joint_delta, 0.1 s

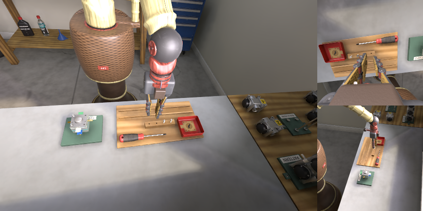R joints -24 28 28 80 -1 44 25, 614 252 135, 0 -1 -100, -2 -100 1, 21. Torso joints 263. Camera 952 172 601, -61 17 -77, 12 98 13

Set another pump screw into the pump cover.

R462532495471505499420500
